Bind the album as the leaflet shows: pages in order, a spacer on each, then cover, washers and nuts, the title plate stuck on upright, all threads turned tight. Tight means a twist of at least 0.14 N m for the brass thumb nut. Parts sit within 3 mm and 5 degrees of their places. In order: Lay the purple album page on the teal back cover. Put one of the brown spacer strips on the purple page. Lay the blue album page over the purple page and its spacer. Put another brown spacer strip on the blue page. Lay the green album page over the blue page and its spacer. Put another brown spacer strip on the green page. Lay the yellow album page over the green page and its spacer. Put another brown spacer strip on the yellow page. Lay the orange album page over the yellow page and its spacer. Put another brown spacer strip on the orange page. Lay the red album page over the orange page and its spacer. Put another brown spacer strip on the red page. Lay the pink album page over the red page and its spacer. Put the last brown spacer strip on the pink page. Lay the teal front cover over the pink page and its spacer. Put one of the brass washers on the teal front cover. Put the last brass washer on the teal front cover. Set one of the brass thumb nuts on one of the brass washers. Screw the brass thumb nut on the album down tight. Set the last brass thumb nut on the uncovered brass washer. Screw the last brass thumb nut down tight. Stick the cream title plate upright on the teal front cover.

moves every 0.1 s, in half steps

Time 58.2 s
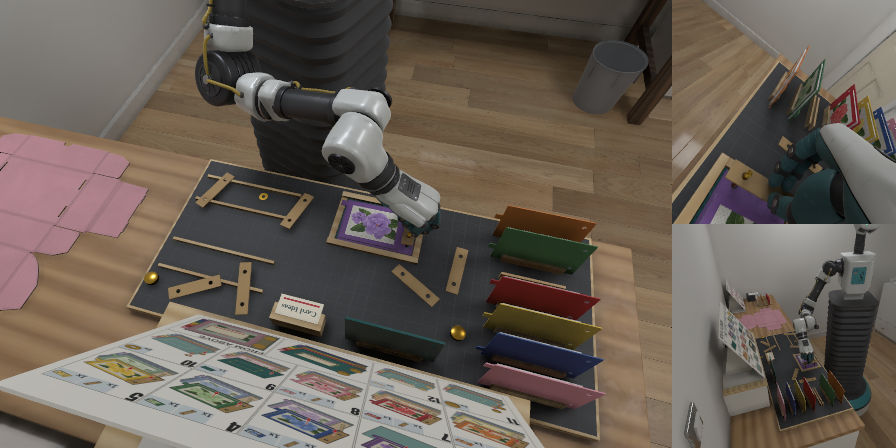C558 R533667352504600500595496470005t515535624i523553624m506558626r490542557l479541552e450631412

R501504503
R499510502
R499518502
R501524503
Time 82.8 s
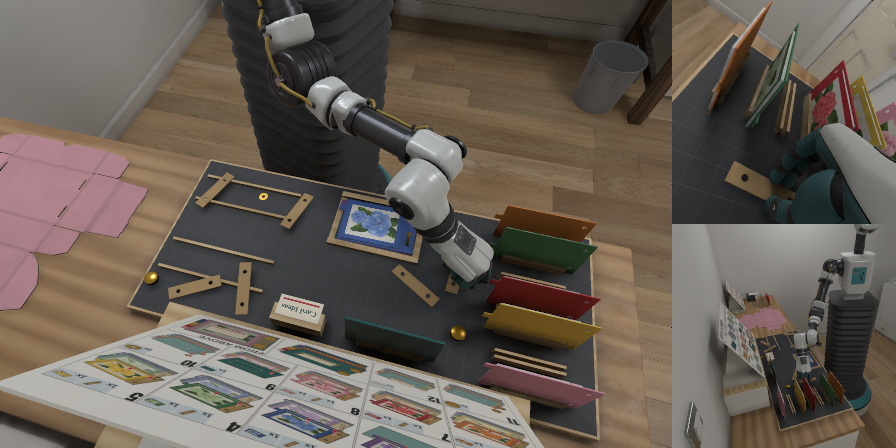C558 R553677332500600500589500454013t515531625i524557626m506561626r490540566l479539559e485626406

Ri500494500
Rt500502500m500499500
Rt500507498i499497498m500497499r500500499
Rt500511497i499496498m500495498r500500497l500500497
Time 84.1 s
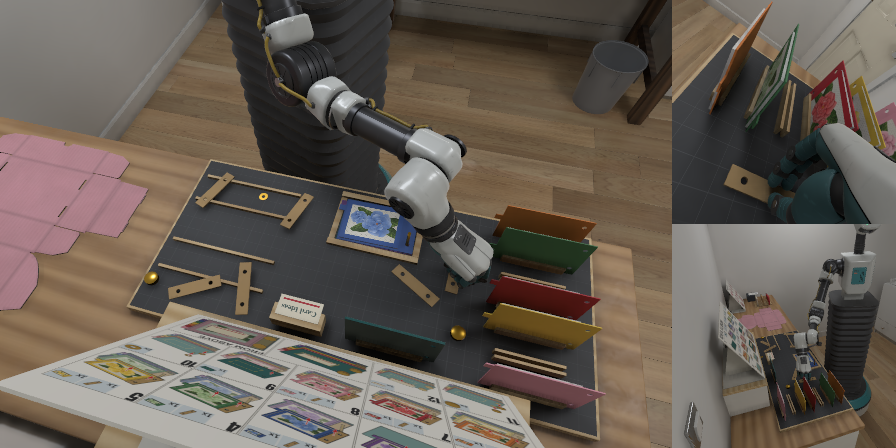C558 R553676332500600500589500454006t515535624i524553625m506559626r490541559l479541553e484626406

R487460517r499501499l500500499
R473448533499496502500
R458442548501496503500
R446440559502494501500
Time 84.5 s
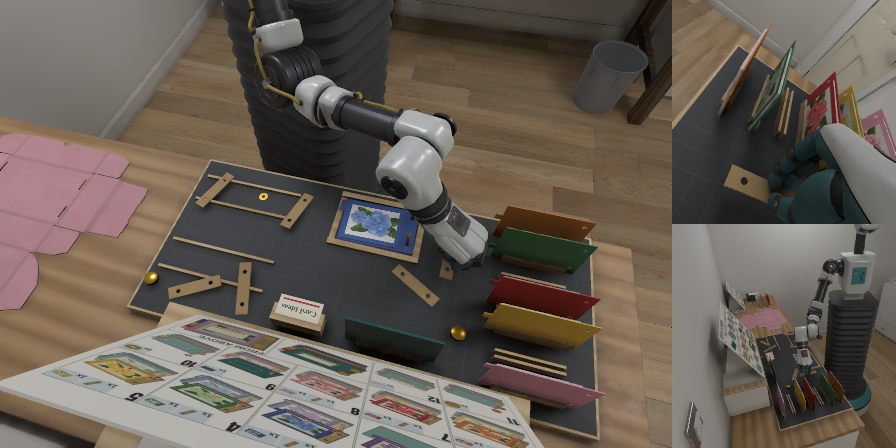C558 R548668337499600499590500456006t515535624i524553625m506559626r490542558l478541552e477629408

R438444562502492501500
R436456562501492498500
R442472557500492496500
R457490546
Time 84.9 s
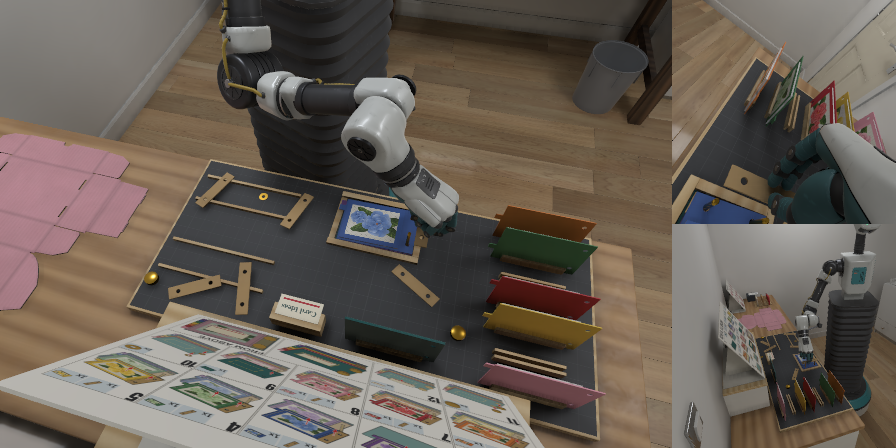C558 R537660348501600499592499460006t515535624i524553625m506559626r490542558l478541552e458631411

R472500530501496496500
R488502515
hold
hold
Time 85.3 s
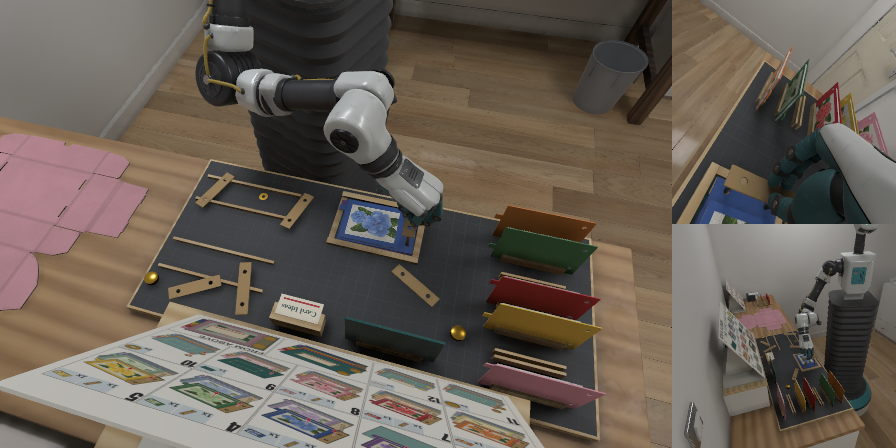C558 R533660352503600499592497462006t515535624i524553625m506559626r490542558l478541552e451631411

hold
hold
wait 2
R502498501
hold
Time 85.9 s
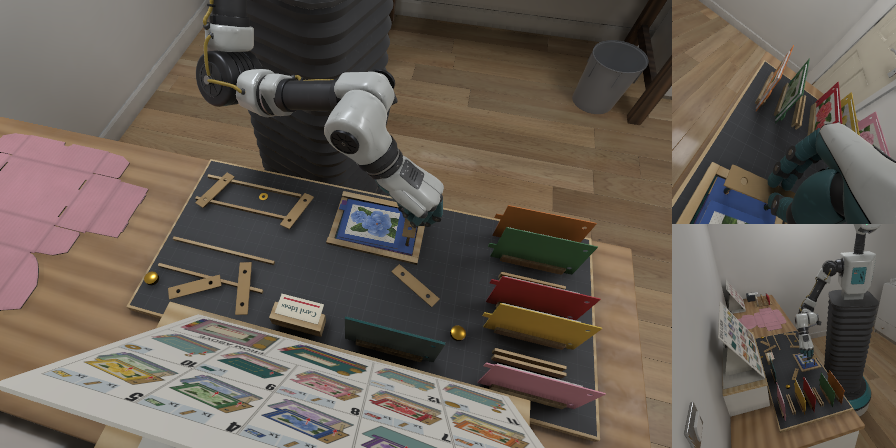C558 R533660352502600500592498462006t515535624i524553625m506559626r490542558l478541552e451631411

hold
R499498502
hold
hold
R501500503
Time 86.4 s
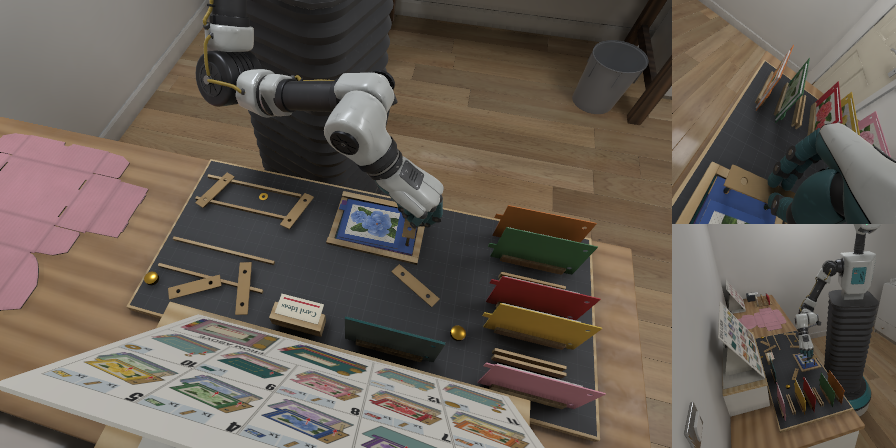C558 R533660352502600500592498462006t515535624i524553625m506559626r490542558l478541552e451631411

R503504503498502499500
R503510503498504499500
R503510503496504499500
R501508503497504501500
